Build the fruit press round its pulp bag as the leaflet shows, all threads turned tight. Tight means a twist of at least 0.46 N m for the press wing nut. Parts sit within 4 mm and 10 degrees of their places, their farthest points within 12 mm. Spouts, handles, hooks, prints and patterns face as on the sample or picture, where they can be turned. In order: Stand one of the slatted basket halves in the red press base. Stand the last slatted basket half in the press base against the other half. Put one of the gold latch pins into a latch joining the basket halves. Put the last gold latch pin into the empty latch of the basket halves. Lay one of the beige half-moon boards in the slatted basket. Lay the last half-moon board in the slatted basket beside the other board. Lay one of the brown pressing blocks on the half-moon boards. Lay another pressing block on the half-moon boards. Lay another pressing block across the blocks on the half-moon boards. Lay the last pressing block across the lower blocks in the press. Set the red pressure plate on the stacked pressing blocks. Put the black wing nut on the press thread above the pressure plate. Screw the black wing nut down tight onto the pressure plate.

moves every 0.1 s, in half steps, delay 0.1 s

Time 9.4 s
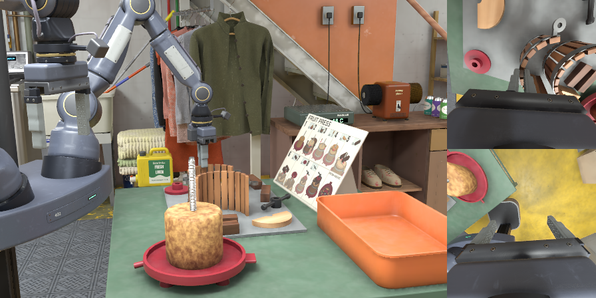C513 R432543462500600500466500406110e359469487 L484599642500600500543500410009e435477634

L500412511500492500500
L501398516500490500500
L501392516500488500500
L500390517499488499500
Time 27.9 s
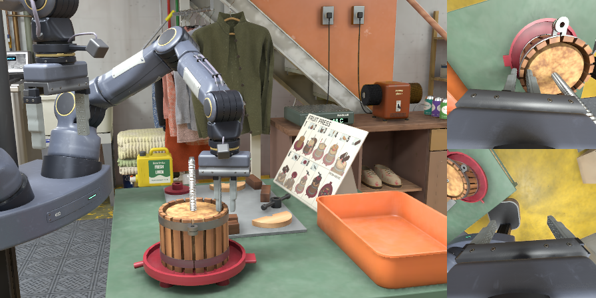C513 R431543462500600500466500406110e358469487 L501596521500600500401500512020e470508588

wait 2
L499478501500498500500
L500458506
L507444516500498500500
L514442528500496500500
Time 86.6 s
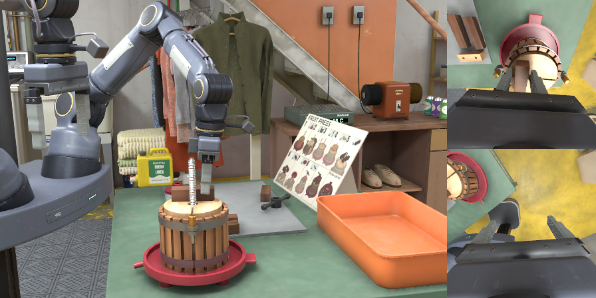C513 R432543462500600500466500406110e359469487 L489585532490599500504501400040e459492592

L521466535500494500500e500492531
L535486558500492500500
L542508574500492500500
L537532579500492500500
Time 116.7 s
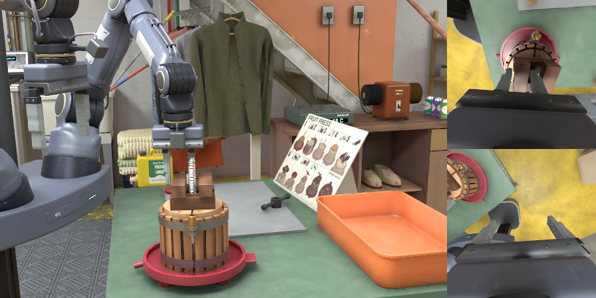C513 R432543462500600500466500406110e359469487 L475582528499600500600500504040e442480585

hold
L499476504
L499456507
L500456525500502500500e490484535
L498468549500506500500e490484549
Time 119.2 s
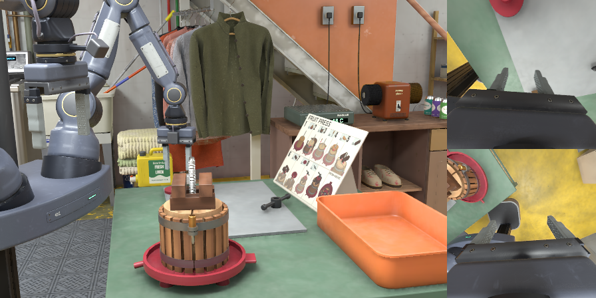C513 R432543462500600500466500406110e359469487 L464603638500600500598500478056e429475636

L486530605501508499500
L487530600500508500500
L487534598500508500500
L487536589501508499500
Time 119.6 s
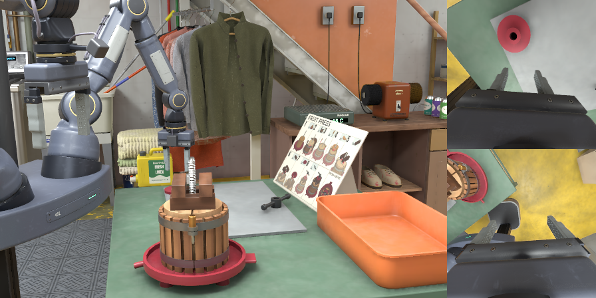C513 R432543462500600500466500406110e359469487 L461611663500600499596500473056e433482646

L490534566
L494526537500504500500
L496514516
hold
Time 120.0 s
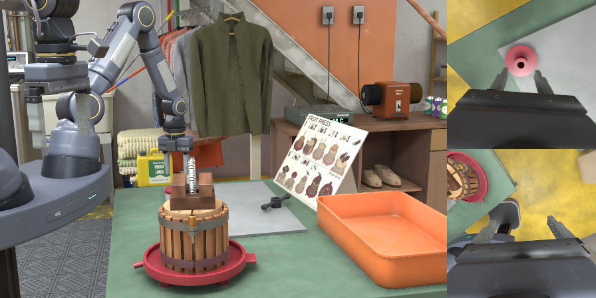C513 R432543462500600500466500406110e359469487 L460617673500600499595500469056e435487652

hold
hold
hold
hold
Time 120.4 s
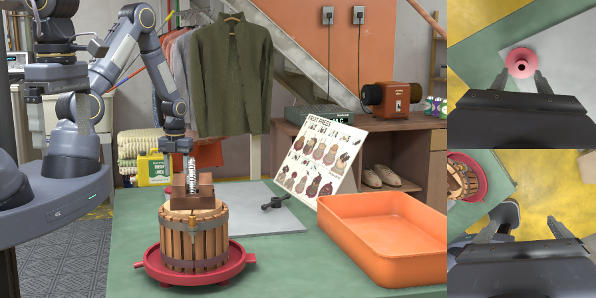C513 R432543462500600500466500406110e359469487 L459617674500600499595500469056e435487652

L500498497
hold
hold
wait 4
L497512500
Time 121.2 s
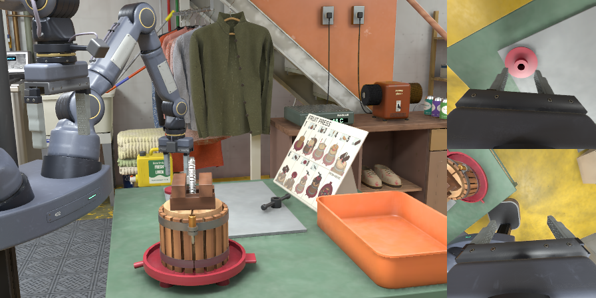C513 R432543462500600500466500406110e359469487 L460617673500600500595500469056e436487652

L497528500503500500500
L497540500
L497542500
L497532500
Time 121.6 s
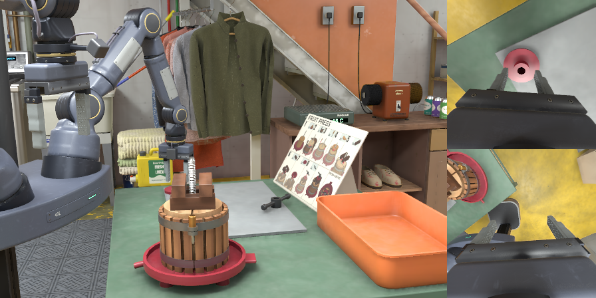C513 R432543462500600500466500406110e359469487 L459625673500600501595500469056e440493655

L499522499
L499510499
hold
hold
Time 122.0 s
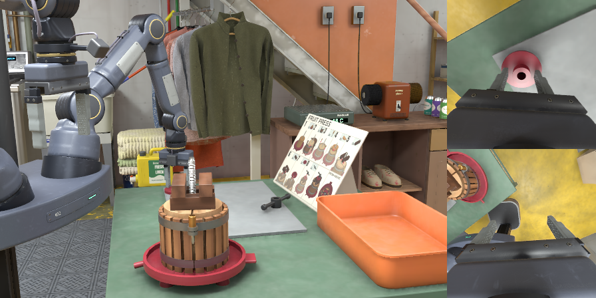C513 R432543462500600500466500406110e359469487 L459628673500600501595501469056e442495656

L497498500500500500460
L497498500500500500460
L499500499500500500460
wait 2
L499498501500500500460
L497498500500500500490
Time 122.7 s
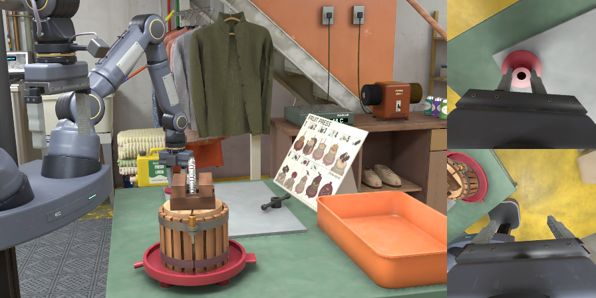C513 R432543462500600500466500406110e359469487 L459628673500600501595501469036e442495656

L497498500500500500490
L497498500500500500490
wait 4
L499478499
L500458494
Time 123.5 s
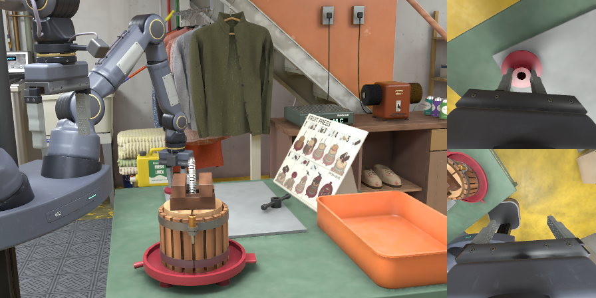C513 R432543462500600500466500406110e359469487 L459628673499600501595501469036e441494656

L503446475e472456472
L504440448
L510442425
L512446410
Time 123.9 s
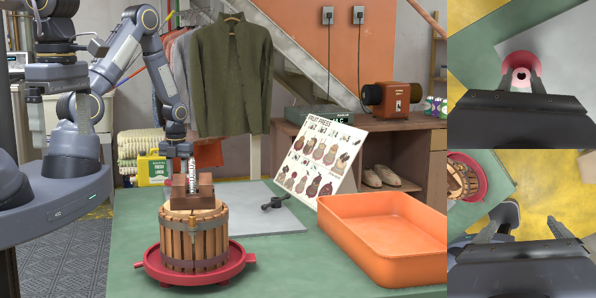C513 R432543462500600500466500406110e359469487 L461617665500600501595501469036e436484647

L512448401
L513450400
L514450398
L514452401
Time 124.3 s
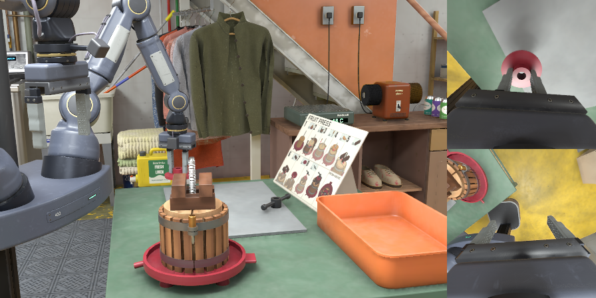C513 R432543462500600500466500406110e359469487 L464605641499600501595501469036e431476635

L513452400
L513454402
L513452400
L514450398
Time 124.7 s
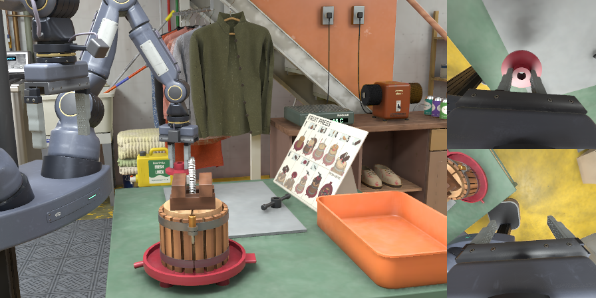C513 R432543462500600500466500406110e359469487 L467596622499600501595501469036e425472629

L513452400
L514452401499500499500
L514452401
L514454401
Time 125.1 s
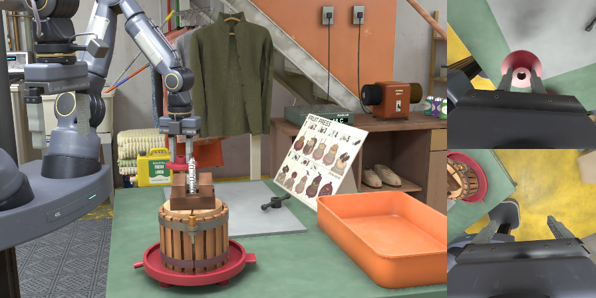C513 R432543462500600500466500406110e359469487 L470586600500600501595500469036e424470625

L513452400
L514452401
L513452400
L513454402
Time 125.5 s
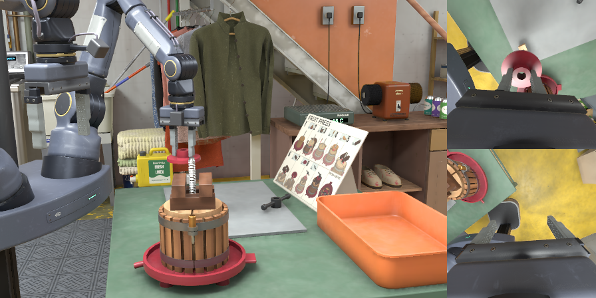C513 R432543462500600500466500406110e359469487 L474576578500600501595501469036e428470618

L513452402
L514452401
L514452401
L514454404
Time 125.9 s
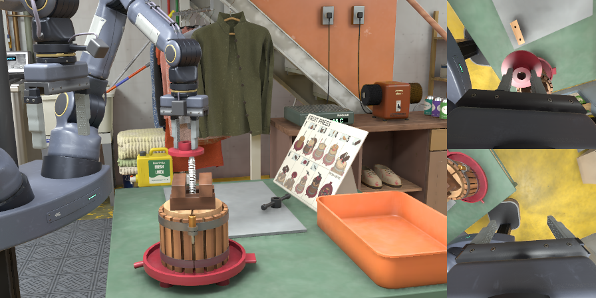C513 R432543462500600500466500406110e359469487 L477567556499600501595501469036e433472607

L512454401
L513458402e526520438
L514470407e528524435
L513486417e524526436
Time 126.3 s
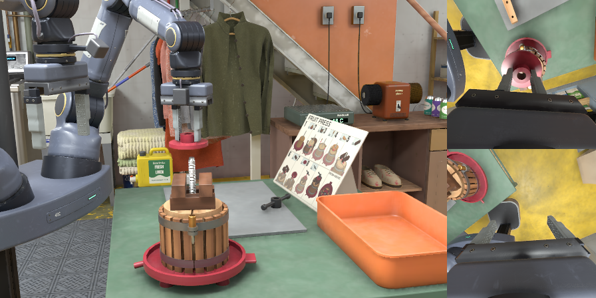C513 R432543462500600500466500406110e359469487 L480558534499600501595501469036e438476593

L506506441
L503520472
L501514493
hold
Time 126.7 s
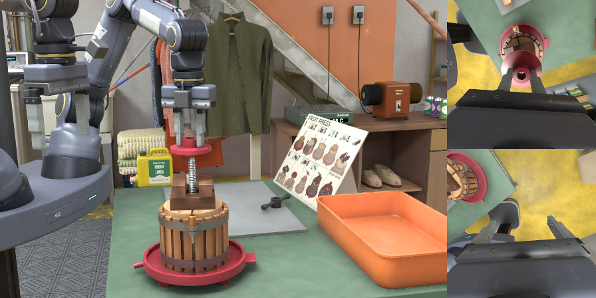C513 R432543462500600500466500406110e359469487 L482560523500600501595500469036e441479585

hold
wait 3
L499496504
L497496506
hold
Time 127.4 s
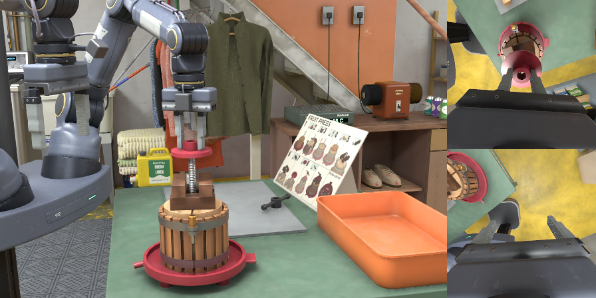C513 R432543462500600500466500406110e359469487 L482561523500600500595500469036e441479586

hold
hold
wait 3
L499508501
L500520500
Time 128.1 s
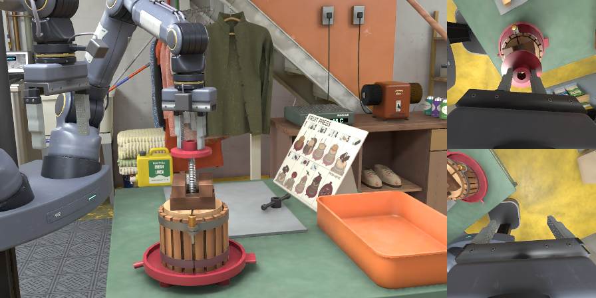C513 R432543462500600500466500406110e359469487 L482562523500600500595500469036e441479586

L501528501
L500530503
L497538503
L497542503
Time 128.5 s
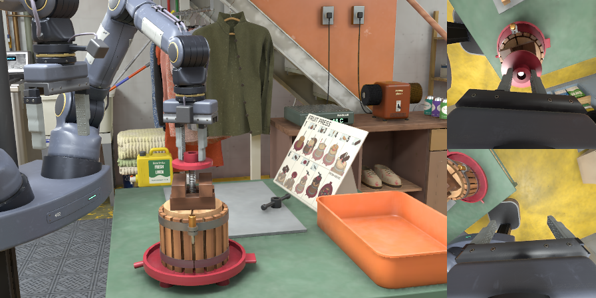C513 R432543462500600500466500406110e359469487 L482570523500600500595500469036e443481584

L497534503
L497522503
L499508501
L500502503
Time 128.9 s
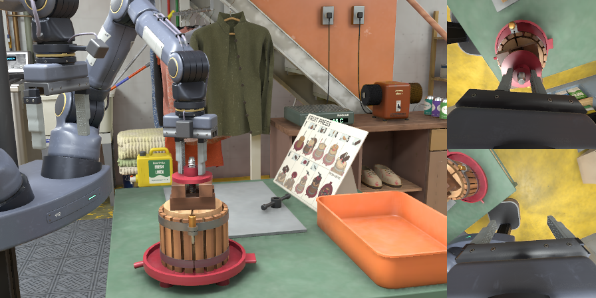C513 R431543462500600500466500406110e359469487 L482575523500600500595501469036e444482582

hold
hold
L500504503500500500511
hold
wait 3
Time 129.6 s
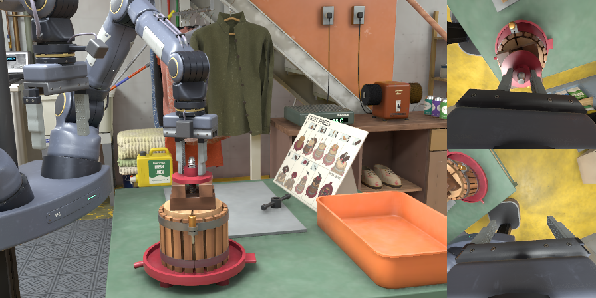C513 R432543462500600500466500406110e359469487 L482576523499600500595501469047e444482582

hold
hold
hold
L497478503
L501458507
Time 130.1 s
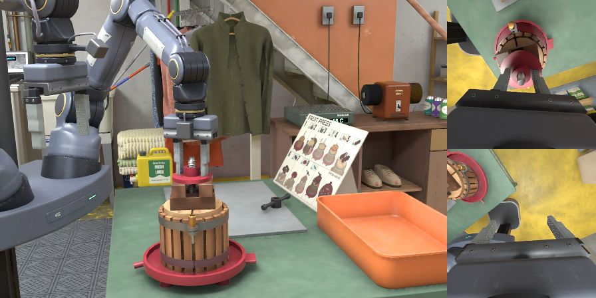C513 R432543462500600500466500406110e359469487 L482574523500600500595501469047e444482583

L514454523500504500500
L530466544500506500500
L548488568500506500500
L555506584500508500500
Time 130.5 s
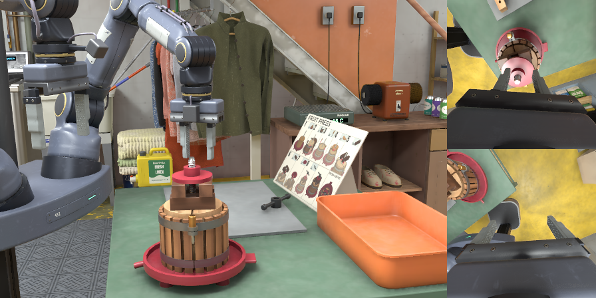C513 R431543462500600500466500406110e359469487 L490568534500600500594500465047e444480589

L556522591500510500500
L552532592500510500500e524508547
L548540591500508500500e527512544
L548546593500508500506
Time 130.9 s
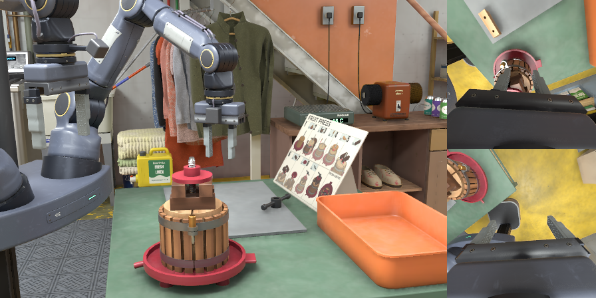C513 R432543462500600500466500406110e359469487 L501574552499600500591501459047e449481599

L545546591499508499500
L542546588500508497500
L544546589501508499500
L545548591500510500500
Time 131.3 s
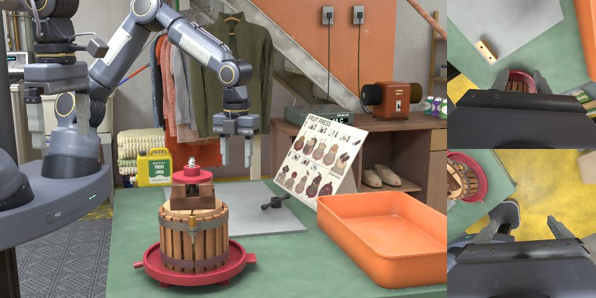C513 R431543462500600500466500406110e359469487 L511585571500600500589500454053e454485607

L545546588500508500500
L544546589500508500500
L544546586500508500500
L544548589500508500500
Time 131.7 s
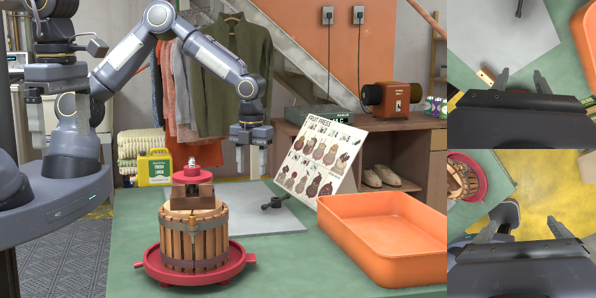C513 R432543462500600500466500406110e359469487 L521595590500600500585500448053e461492614

L545548591501508499500
L544546589501508499500e531548543
L542546585499510499500e531554543
L544548589499510499500e530558538
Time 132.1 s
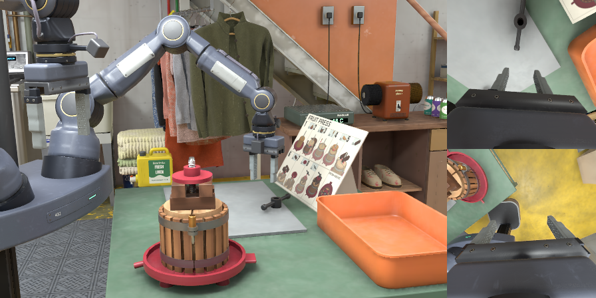C513 R432543462500600500466500406110e359469487 L531606610500600500582500442053e468503623

L541548581501508499500e530562533
L538548575501506499500e527564530
L525542554500506500500
L514532534
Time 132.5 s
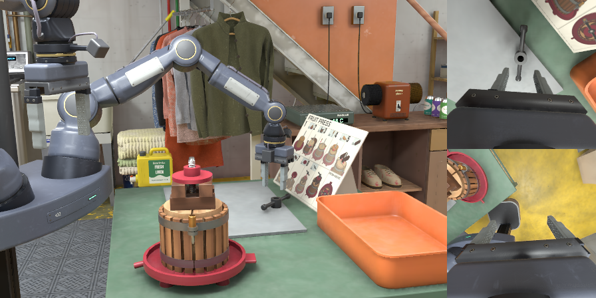C513 R432543462500600500466500406110e359469487 L539617626500600500578500438053e473516629

L504516513501502499500
L500504500
L499498499
hold
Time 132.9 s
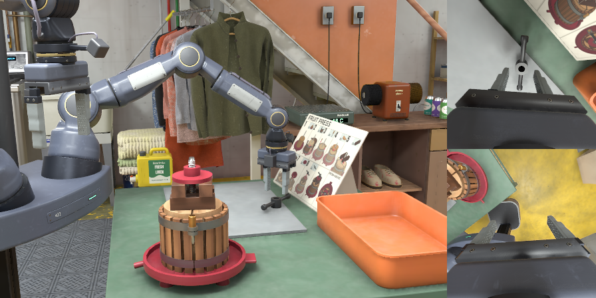C513 R432543462500600500466500406110e359469487 L540619628500600501578500437053e474518629

hold
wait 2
L499496496
hold
hold
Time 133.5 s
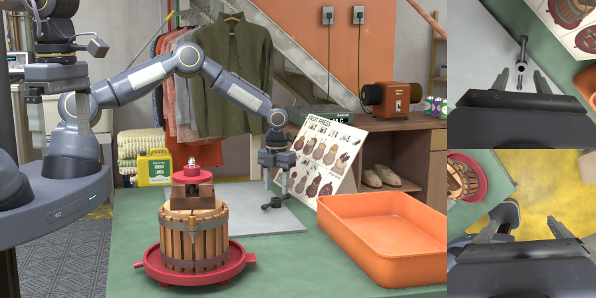C513 R432543462500600500466500406110e359469487 L540619627500600501578500437053e474518629

hold
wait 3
L497512500
L497528503497502500500
L497540503
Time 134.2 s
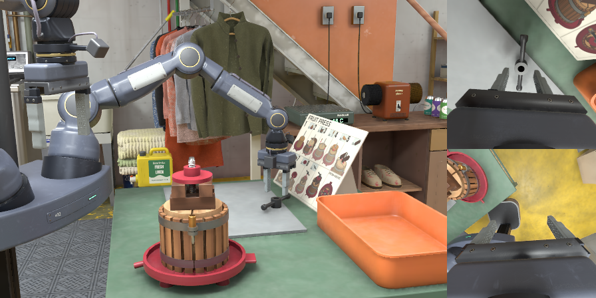C513 R432543462500600500466500406110e359469487 L540622628500600500577500437053e475520629

L499542501
L497532500
L497522500
L497510500
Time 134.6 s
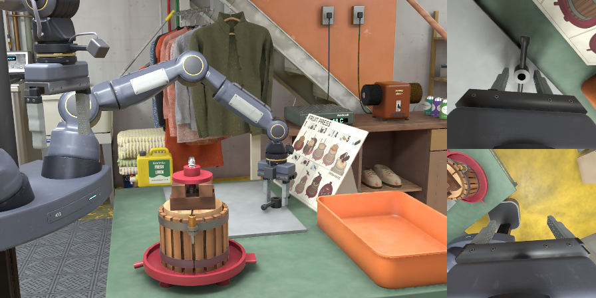C513 R432543462500600500466500406110e359469487 L540630628500600499577500436053e477525630

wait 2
L499498499500500500460
L499498499500500500460
L499498499500500500460
hold
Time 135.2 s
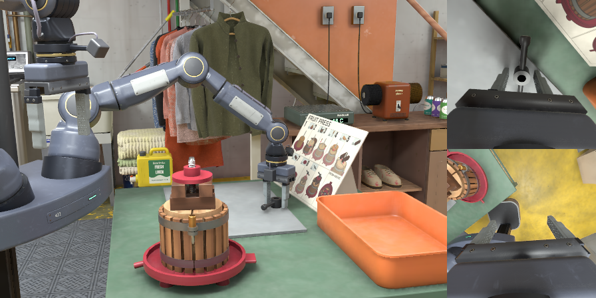C513 R432543462500600500466500406110e359469487 L540630628500600499577500436047e477525629

L499498501500500500460
L499498501500500500467
hold
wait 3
L497478500
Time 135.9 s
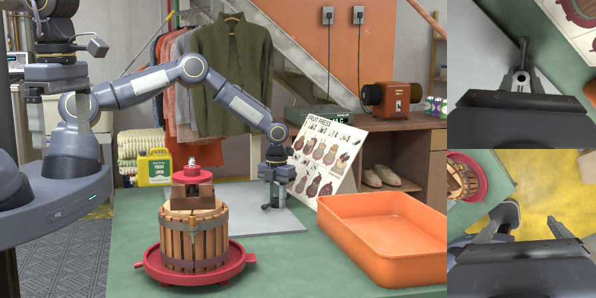C513 R432543462500600500466500406110e359469487 L540630628500600499577500436033e477525630

L496458496
L487444479
L477442460
L469436441
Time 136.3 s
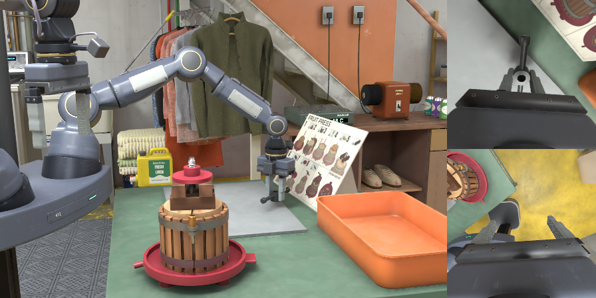C513 R432543462500600500466500406110e358469487 L538622625500600499577500437033e474516628

L462434428
L456438422
L456440419
L456440419500500500500
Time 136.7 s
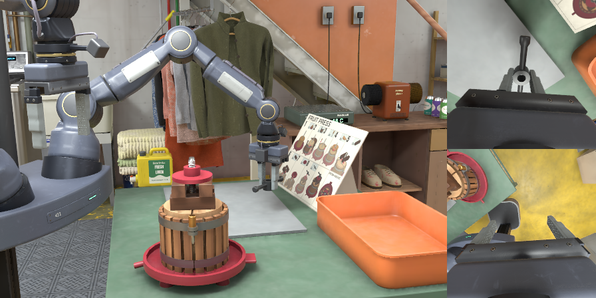C513 R432543462500600500466500406110e359469487 L530609609500600499577500437033e467502621

L458440421e470454473
L456442422e470458476
L456444422e472462474
L455440418
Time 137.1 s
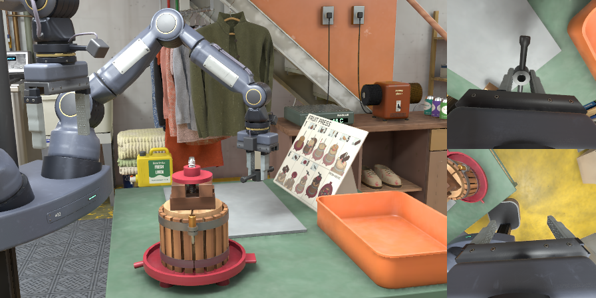C513 R432543462500600500466500406110e359469487 L520595589500600500577500437033e460492615

L456442419
L458442421
L459442422
L458442423
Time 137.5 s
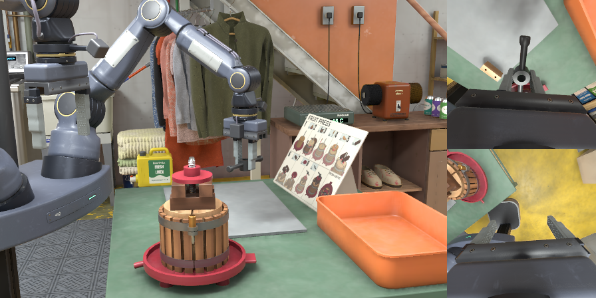C513 R432543462500600500466500406110e359469487 L512584574500600500577500437033e454485609

L456442422
L456444422
L458444421
L458444421
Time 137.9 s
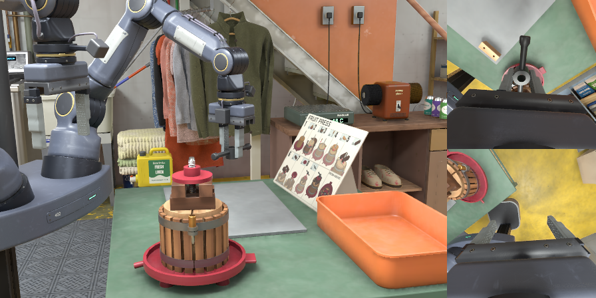C513 R432543462500600500466500406110e359469487 L503572556500600500577500437033e448480603

L454446419
L449454418
L447464418
L445478422e493502462
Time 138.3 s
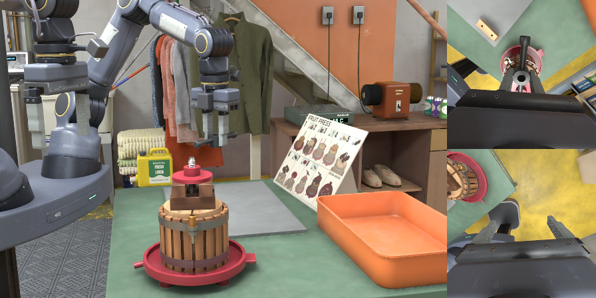C513 R432543462500600500466500406110e359469487 L491560536500600500577500437033e444479594

L445494428e496506462
L459510450
L475518472
L489512491
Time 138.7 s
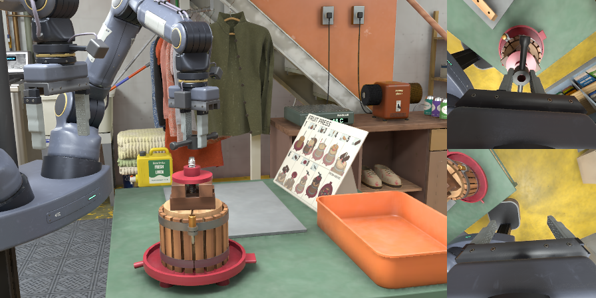C513 R431543462500600500466500406110e359469487 L483561524500600500577500437033e443480588

hold
hold
hold
hold
